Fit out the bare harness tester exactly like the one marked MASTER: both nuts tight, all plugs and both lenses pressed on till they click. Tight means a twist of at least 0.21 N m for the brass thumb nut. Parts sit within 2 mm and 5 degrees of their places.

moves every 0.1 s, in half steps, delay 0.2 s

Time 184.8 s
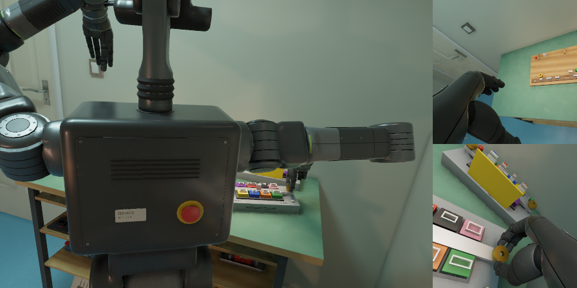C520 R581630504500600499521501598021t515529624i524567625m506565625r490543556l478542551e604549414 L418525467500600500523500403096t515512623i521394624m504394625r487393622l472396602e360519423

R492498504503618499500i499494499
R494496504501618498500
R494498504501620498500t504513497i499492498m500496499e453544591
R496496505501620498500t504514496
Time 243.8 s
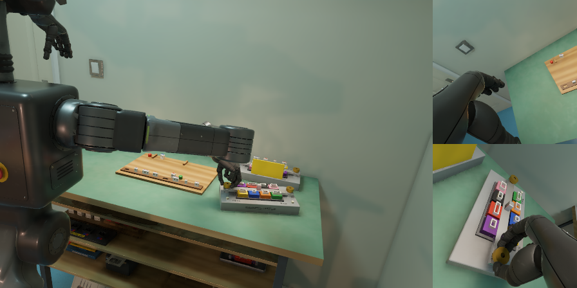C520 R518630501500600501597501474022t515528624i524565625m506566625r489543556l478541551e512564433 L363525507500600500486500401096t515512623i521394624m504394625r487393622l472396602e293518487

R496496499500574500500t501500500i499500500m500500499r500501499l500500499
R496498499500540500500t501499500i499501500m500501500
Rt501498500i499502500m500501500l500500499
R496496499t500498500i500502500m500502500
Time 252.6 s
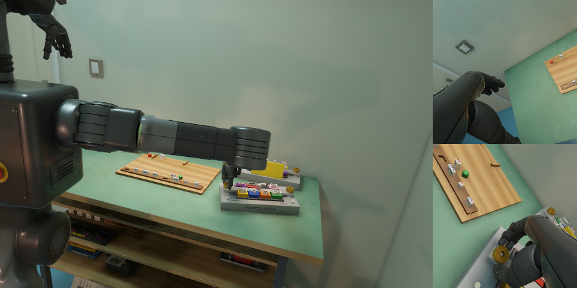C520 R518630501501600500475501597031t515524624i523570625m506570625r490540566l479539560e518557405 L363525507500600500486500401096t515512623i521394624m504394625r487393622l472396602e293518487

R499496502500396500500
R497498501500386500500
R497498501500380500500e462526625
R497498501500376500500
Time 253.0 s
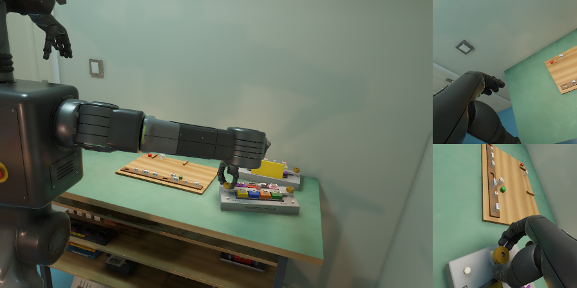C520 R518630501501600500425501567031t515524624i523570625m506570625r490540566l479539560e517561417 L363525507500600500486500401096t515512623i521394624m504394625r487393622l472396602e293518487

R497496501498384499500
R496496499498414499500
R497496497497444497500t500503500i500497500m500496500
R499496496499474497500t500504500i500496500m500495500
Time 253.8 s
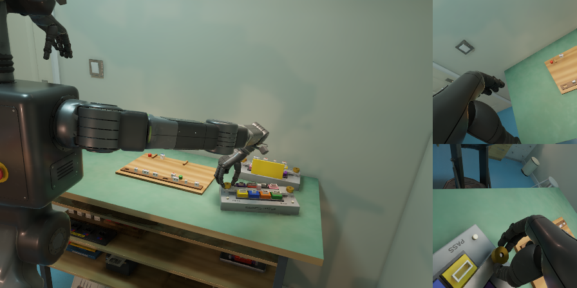C520 R518630501499600501405500467025t514526624i523567625m506566626r490540566l479539560e504566449 L363525507500600500486500401096t515512623i521394624m504394625r487393622l472396602e293518487

Rt505538483i498483493m499483491l501500497
Rt505537483i497483493m499482491r500500497
R498498499500504500500t504533486i497484494m499483492r500500497l501501497
R496496499500518500500t502525492i498488497m500486495r500500497
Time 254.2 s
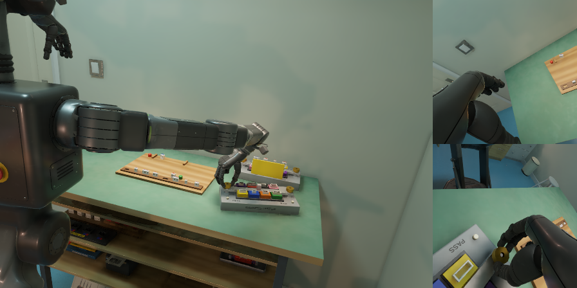C520 R518630501500600500405500468021t515529624i524565625m506565625r490540564l479539558e504566449 L363525508500600500486500401096t515512623i521394624m504394625r487393622l472396602e293518487

R496496499501540498500t502523492i499488497m500487495r500500497l500500498
R499498497501566498500r500500497l500500498e542490430
R499498497500586500500t501519494i499491498m500490496l500500498
R499498497502596501500r500501497l500501498
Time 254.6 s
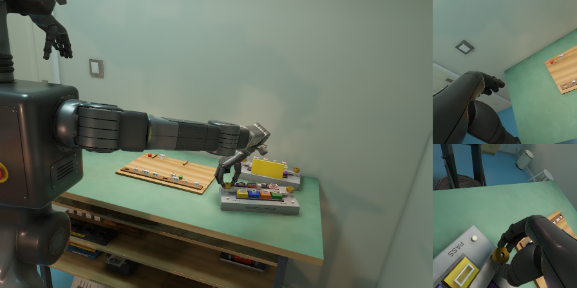C520 R518630501500600500402500479021t515529624i524565625m506565625r490540561l479540555e506566445 L363525507500600500486500401096t515512623i521394624m504394625r487393622l472396602e293518487

R499498497502598501500t501520494i498491497l500501498
R499498497502598501500m499489496
R499498497502598501500t502519494i498492497r500501499l500501499
R499498497502598501500
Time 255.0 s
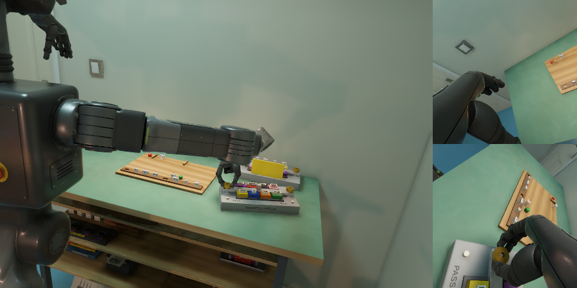C520 R518630501501600500408501540021t514528624i524564625m507565625r490541558l479540552e515563426 L363525507500600500486500401096t515512623i521394624m504394625r487393622l472396602e293518487

R499500497502592501500t503521493i499491497r499501499l500501499
R499500497500582500500t503523492i499490497m500488495r499501499
R499498497500572500500t504525491i498489496m500486494
R498498499501568498500t504525491i498488496r500501499
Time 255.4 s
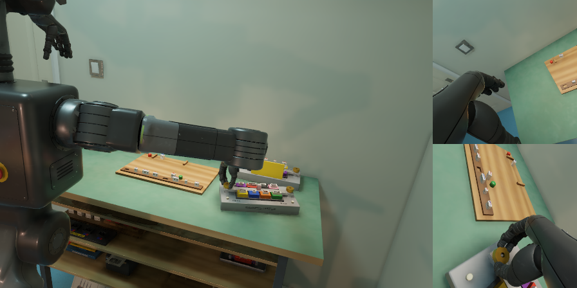C520 R518630501500600500452500588021t514529624i524565625m506565625r490542557l478541551e518558409 L363525507500600500486500401096t515512623i521394624m504394625r487393622l472396602e293518487

R498498499501564498500
R496498499500564500500
R496498499500564500500
R496500499500570500500t503522493i498490497m499487495
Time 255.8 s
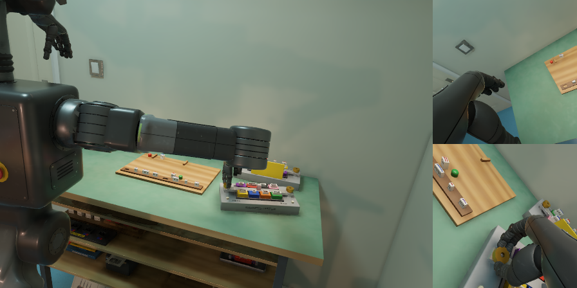C520 R518630501500600500497500600021t514529624i524564625m507565625r490543556l478542551e518556404 L363525507500600500486500401096t515512623i521394624m504394625r487393622l472396602e293518487

R498498499500576500500t505523492
R498498499500582500500e499510532
R498498499501592498500t507522492
R498498499501586498500t507521493
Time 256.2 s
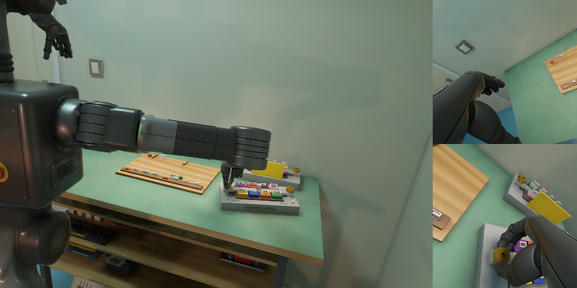C520 R518630501500600500542500591021t512529624i524564625m507566625r490543556l478542551e518556405 L363525507500600500486500401096t515512623i521394624m504394625r487393622l472396602e293518487

R499498497500568500500
R499498497498542499500
R499498497498520499500t508521493i498492497
Rt509520494i498492498
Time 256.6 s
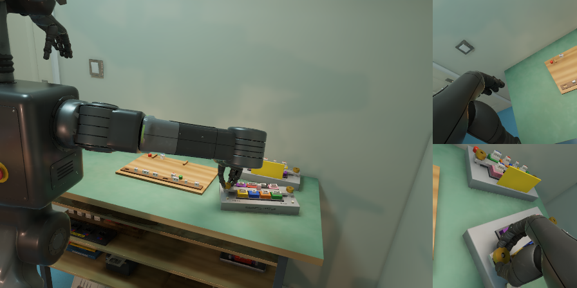C520 R518630501500600501583499556020t512529624i524564625m507566626r490543556l478542551e518559413 L363525507500600500486500401096t515512623i521394624m504394625r487393622l472396602e293518487

hold
hold
R499498496500526500500e496500522
R499498497500548500500t509519494i498493498
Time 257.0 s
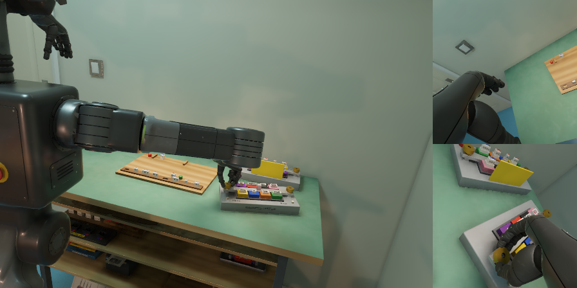C520 R518630502500600501587499548021t512529624i524563625m507566626r490543556l478542551e517560415 L363525507500600500486500401096t515512623i521394624m504394625r487393622l472396602e293518487

R499498497498558499500m498487495
R499498497498552499500t510518495i498494498
R499498496500534500500t510517495m499487495
hold
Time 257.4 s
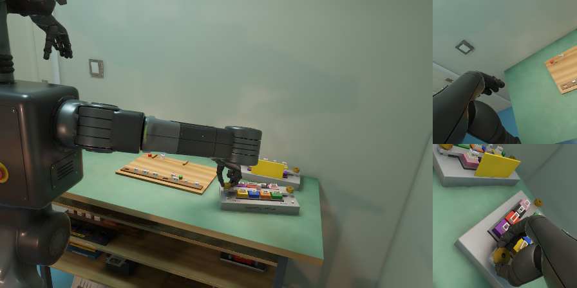C520 R518630502501600501597499526021t512529624i524563625m507566626r490543556l478542551e516561421 L363525508500600500486500401096t515512623i521394624m504394625r487393622l472396602e293518487

hold
hold
Rt509518494i497492497
R497498501500512500500t506520494i498490497m500492497
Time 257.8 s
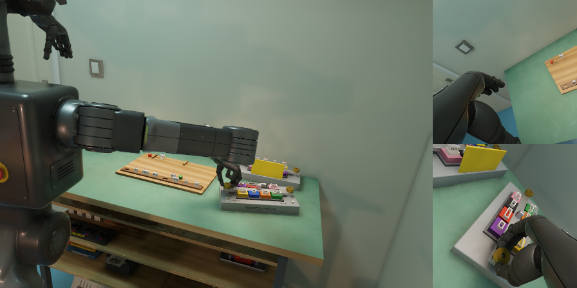C520 R518630501501600501599499512021t514529624i525564625m506565625r490543556l478542551e515562424 L363525508500600500486500401096t515512623i521394624m504394625r487393622l472396602e293518487

R497498503500536500500
R497498503500552500500t506523492i498488497m499491496
R497498503500556500500m499490496
R497498501500542500500
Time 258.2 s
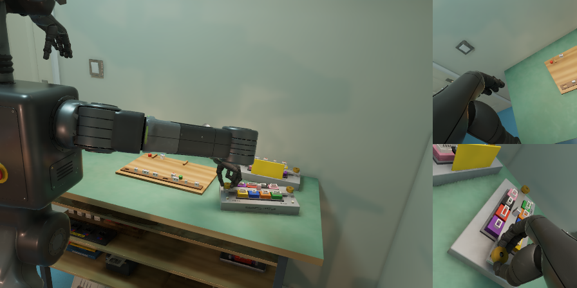C520 R518630501500600501600499502020t515529624i524565625m507563625r490543556l478542551e515563427 L363525507500600500486500401096t515512623i521394624m504394625r487393622l472396602e293518487

R497498501500524500500t512522493i498490497
Rt514520494i498491497
Rt514519494i498492497m500490496
Rt514518494m500491496
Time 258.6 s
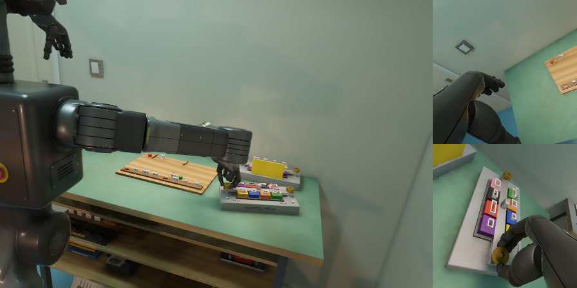C520 R518630501501600500597499474020t510529624i523564625m506564625r490543556l478542551e512565433 L363525507500600500486500401096t515512623i521394624m504394625r487393622l472396602e293518487

Rt511513496i499494498m500493497
Rt504504499i500498499m499497499
Rt500499500i500500501m499500500
Rt500499500i500501500m499501500
Rt501498500i500502500m500502500
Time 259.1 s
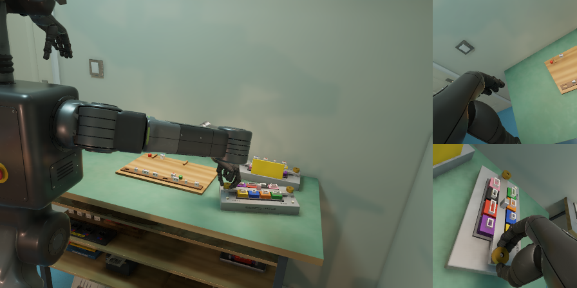C520 R518630501501600500596499474022t510528623i524565625m506565625r490543556l478542551e512565433 L363525507500600500486500401096t515512623i521394624m504394625r487393622l472396602e293518487

Rt501498500i500502500m500502500
Rt502494500i500506500m500506500r500499502l500499501
Rt503494501i500506500m500508500r500497503
Rt503495501m500505500r500498506l500499504
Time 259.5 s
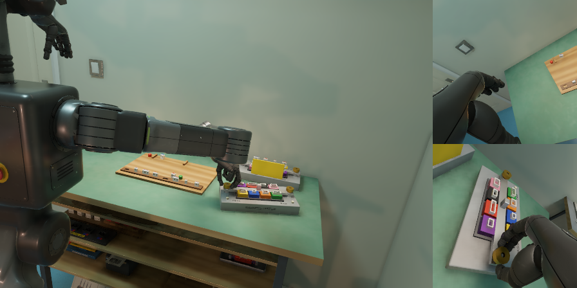C520 R518630501501600500596500473027t510526624i524567625m506568625r490543556l478542551e512566433 L363525507500600500486500401096t515512623i521394624m504394625r487393622l472396602e293518487

Rt503498501r500499504l501497505
R499494497500498500500r500500503l501499506
R499478497500494500500r500501504
R499462497500486500500t501500500l500501503
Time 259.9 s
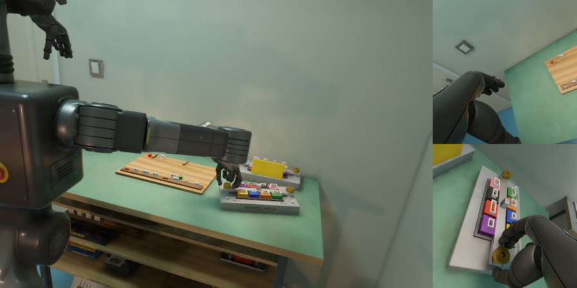C520 R518630502500600500596500473038t514520625i524573625m506574625r490540561l478539555e512566433 L363525507500600500486500401096t515512623i521394624m504394625r487393622l472396602e293518487

R498460499500464500500r500501503l500500502e515472469
R497470497500446500500r500500502
R497482497500458500500
R499492497500480500500r500499501
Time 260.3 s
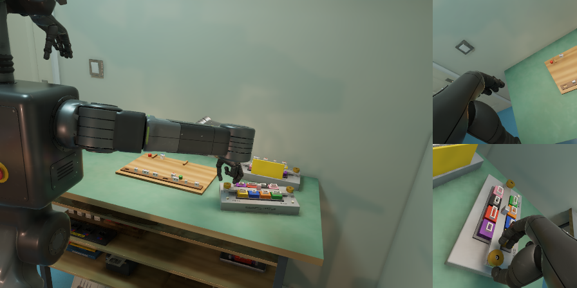C520 R518625502500600500599500490038t515520625i524573625m506573625r490541565l478539559e513563430 L363525508500600500486500401096t515512623i521394624m504394625r487393622l472396602e293518487

R498496499
hold
hold
Rt500499500i499502501m500499500
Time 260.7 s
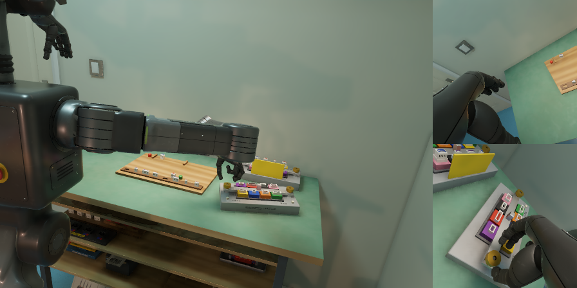C520 R518623501500600500600500504038t515520625i524573625m506573625r490540566l478539559e515561426 L363525507500600500486500401096t515512623i521394624m504394625r487393622l472396602e293518487

Rt500493501i498510502m500492496
R498498499t500481501i496521501m499478479
Rt501473499i494525499m500472460
Rt500474498i494523497m501480456
Ri495513497
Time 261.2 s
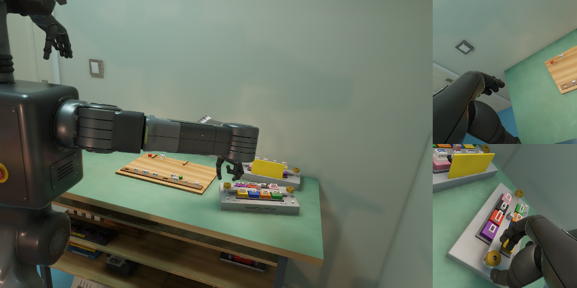C520 R518623501500600500600500504045t515513626i522583627m505564619r490540566l478539559e515561426 L363525507500600500486500401096t515512623i521394624m504394625r487393622l472396602e293518487

Rm501498490
Rm500500496
Rm500500498
R498496499 L496500499
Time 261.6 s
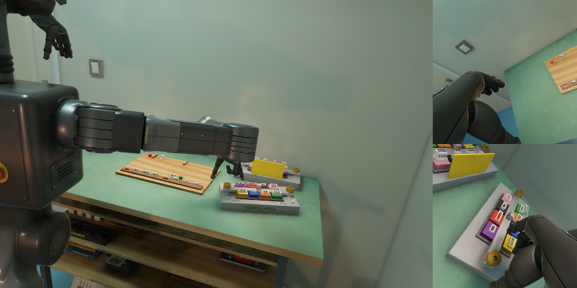C520 R518623501500600500600500504072t515488623i515605624m506544576r490540566l478539559e515561426 L363525507500600500486500401096t515512623i521394624m504394625r487393622l472396602e293518487

L496504499
Re501508498 L496510499e499510502
Re503514497 L498518499e499518502
R499496497e503520497 L498524499e501524503
Re505522498 L498526499e501528504
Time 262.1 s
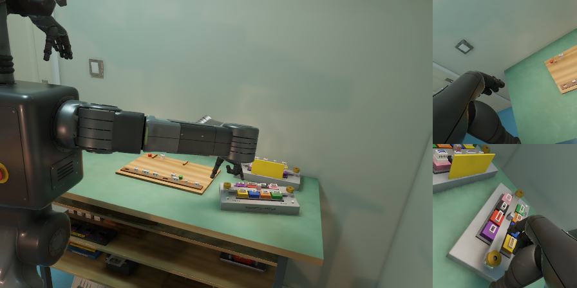C520 R518623501500600500600500504072t515488623i515605624m506544575r490540566l478539559e515561426 L363526507500600500486500401096t515512623i521394624m504394625r487393622l472396602e293519487

Re505524498 L496530499e501530504
Re505530498 L496536499e498536506
R498494499e505532498 L496540501e498538506
Re504534499 L498542499e499540508
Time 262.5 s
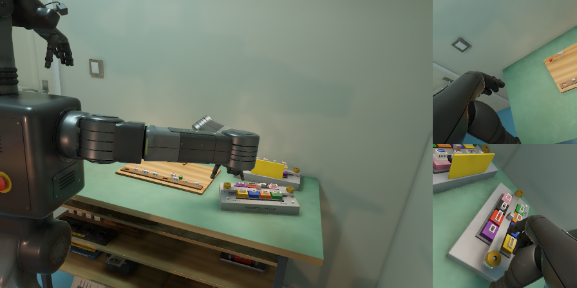C520 R518623501500600500600500504072t515488623i515605624m506544575r490540566l478539559e516565425 L364533508500600500486500401096t515512623i521394624m504394625r487393622l472396602e293525488

Re504534499 L498544499e499540508
Re504534499 L498544499e497538508
Re504532501 L496546499498500499500e495538507
Re504530501 L496542499e495536507
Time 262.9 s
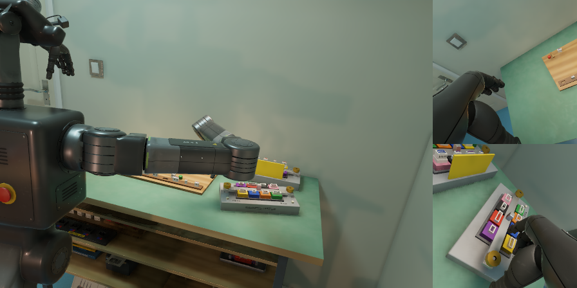C520 R518623501500600500600500504072t515488623i515605624m506544575r490540566l478539559e517572425 L364542508500600500486500401096t515512623i521394624m504394625r487393622l472396602e293533490

Re505530504 L496538499e498534506
Re505536504 L496536499e500534506
Re504540506 L497536497e501536509
R498498499e504538506 L497534497e501534509
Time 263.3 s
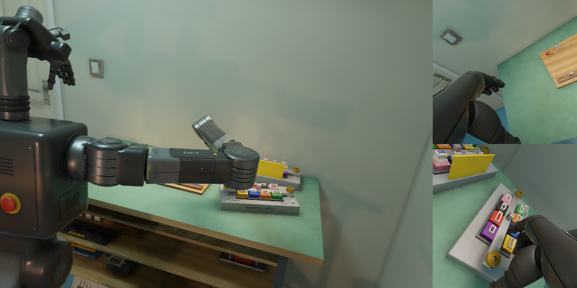C520 R518623501500600500600500504072t515488623i515605624m506544575r490540566l478539559e518578425 L363550508500600499486499401096t515512623i521394624m504394625r487393622l472396602e292540491

Re504536508 L497528497e502530507
Re504532508 L497524497e501526504
L497518497e501520504
R499498497 L497512497502500501500
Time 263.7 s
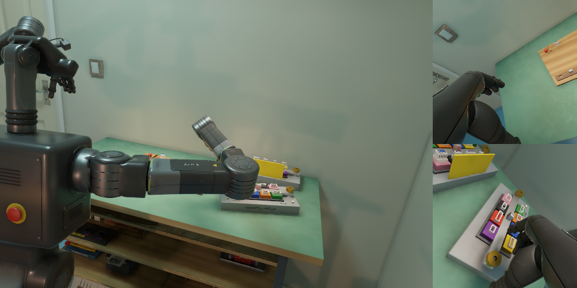C520 R518623501500600500600500504072t515488623i515605624m506544575r490540566l478539559e519586426 L363557508500600499486499401096t515512623i521394624m504394625r487393622l472396602e292547493

Re501508503 L498506495e497506501
L498502495
hold
hold
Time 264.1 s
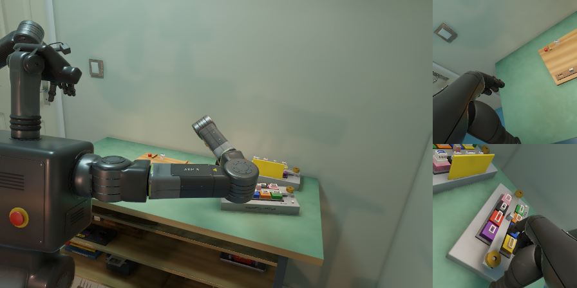C520 R518623501500600500600500504072t515488623i515605624m506544575r490540566l478539559e519589427 L363559507500600500486500401096t515512623i521394624m504394625r487393622l472396602e292549493

hold
hold
R485498505500496500500t501502501i500499501
R470498513501494498500t501507502i500493502
R456498523501488498500t500511501i500488501
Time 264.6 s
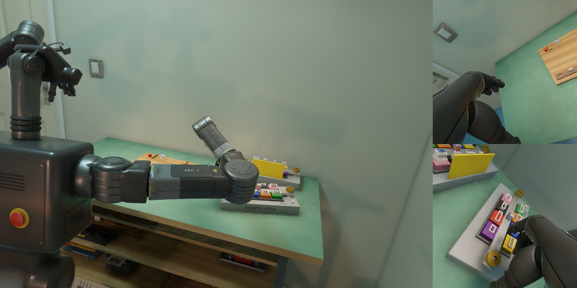C520 R518623501500600500600500504072t515488623i515605624m506544575r490540566l478539559e519589427 L363559507500600500486500401096t515512623i521394624m504394625r487393622l472396602e292550493

R448500528501486498500t500513501i500488501
R437500533500480500500t500511500
R428500536501478498500t500507500i500492499
R423500538501474498500i500490500
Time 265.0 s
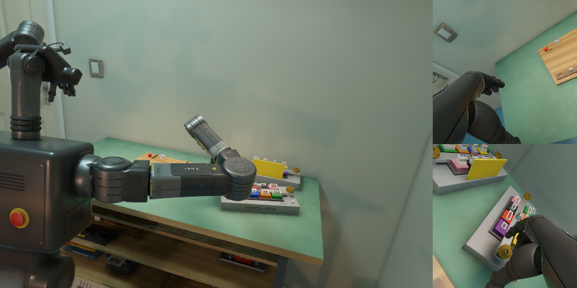C520 R509624506501600500599499512054t515499624i515592626m506544575r490540566l478539559e518590432 L363559508500600500486500401096t515512623i521394624m504394625r487393622l472396602e292550493

R420502540501472498500t500501498i500489500
R422504540501470498500t500507499i500488500
R422504540501470498500t500511500i500489500e478500551
R422506540501468498500t500511500i500488500e476498551
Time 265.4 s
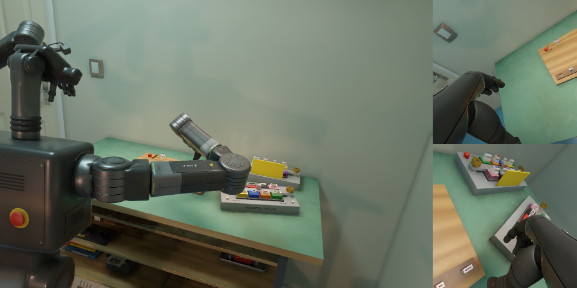C520 R494624514502600501595498530042t515505624i515581626m506544575r490540566l478539559e515591442 L363559508500600500486500401096t515512623i521394624m504394625r487393622l472396602e292550493

R422506540501468498500t500511500i500495500e476500549
R422512540501466498500t500510500i500494500
R422512540503464499500t500510500i500496500
R425516537503460499500t500499500i500497499
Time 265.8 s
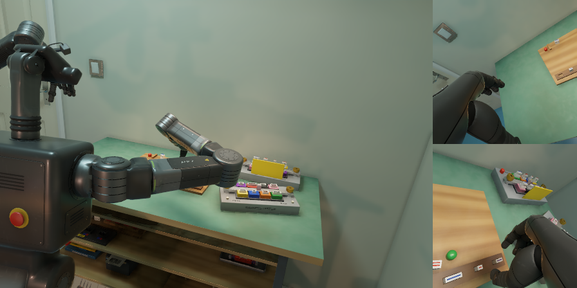C520 R479626523503600501587496550024t515518624i515569626m506544574r490540566l478539559e511592452 L363559507500600500486500401096t515512623i521394624m504394625r487393622l472396602e292550493

R433520534503458499500t500509498i501487497m500500498r500500499l501500499
R444526527503460499500t500501500i500499500m499500500r500500501l501500500
R457530521503464499500t500504500m499500500r500500501
R475532510503474499500i499503501m500500501r500500501l500500501
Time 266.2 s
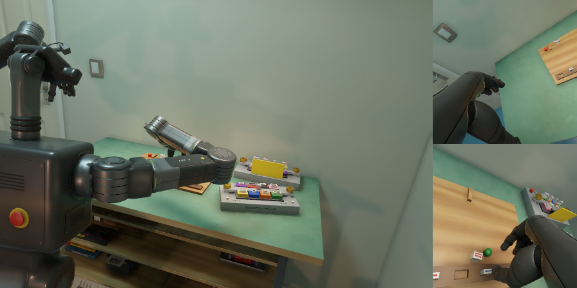C520 R465630531504600503570495572012t515525624i516561624m506544574r490540566l479539559e506594460 L363559508500600500486500401096t515512623i521394624m504394625r487393622l472396602e292550493

R490528503503484499500t501514497i501488496m501500498r500500498l500500499
R498518499t500502500i499502500m501500500r500500499l500500501e505502493
hold
Rr500500501l500500501
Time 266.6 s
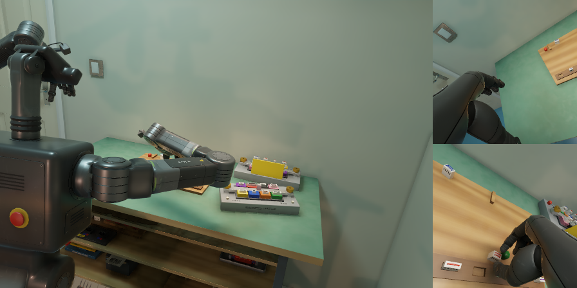C520 R461636533505600505557493582003t516532623i516557624m506544573r490540566l479539559e506597460 L363559508500600500486500401096t515512623i521394624m504394625r487393622l472396602e292550493

R499498497
Ri500501500
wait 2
R501506503499502502500
R504512506
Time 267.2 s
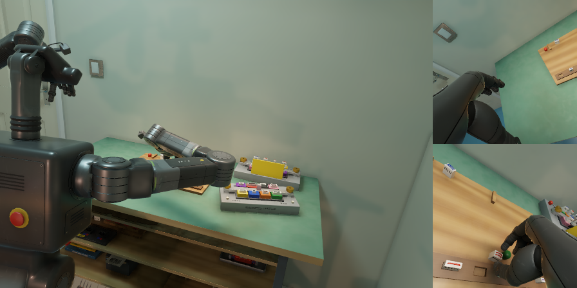C520 R461637533504600505557493582011t515528624i515565625m507544574r490540566l479539560e506596460 L363559508500600500486500401096t515512623i521394624m504394625r487393622l472396602e292550493

R502514505
R500510500500502500500t500503500i500498500
R499508497t500505500i500496500
R499506497
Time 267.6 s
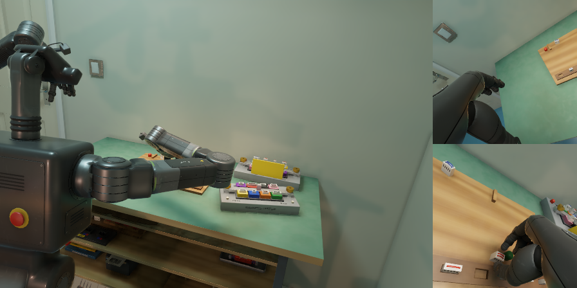C520 R462639534503600505558494581011t515528624i515565625m507544574r490540566l479539560e506597460 L363559508500600500486500401096t515512623i521394624m504394625r487393622l472396602e292550493

Rt500504500i501496500
Rt500504500i501495500
Rt500504500
Rt500504500i500495500
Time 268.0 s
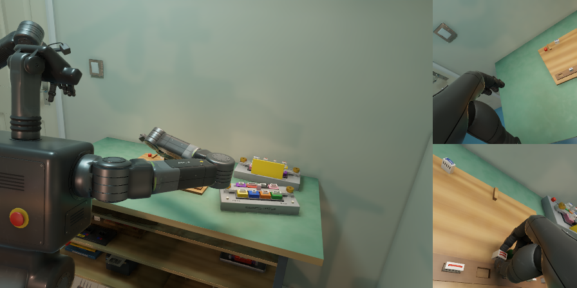C520 R462640534504600505559494581004t515533624i516561625m507544574r490540566l479539560e506598460 L363559508500600500486500401096t515512623i521394624m504394625r487393622l472396602e292550493

Rt500502499i500497499
R503484497502498501500t501508497i501492497m500500498r500500498l500500498
R510458495502494501500t501513495i502487495m500500497r500500497
R536438483500488500500t501514495i502487495l501500497
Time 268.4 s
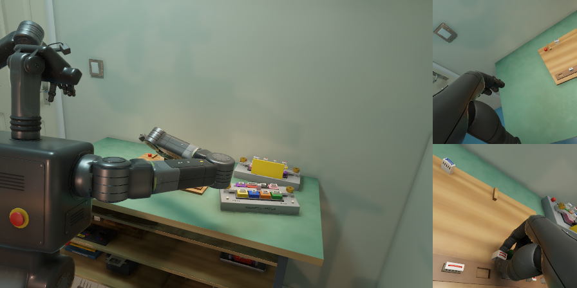C520 R462640534504600505559494581001t515535625i516558626m507544574r490540566l479539560e506598460 L363559508500600500486500401096t515512623i521394624m504394625r487393622l472396602e292550493

R571434468500482500500i502487495m500500497r500500497
R603442454500480500500m500500497r500500497l501501497
R621454447500480500500m500500497e552472370
R626462443500480500500m500500497r500500497l500500498
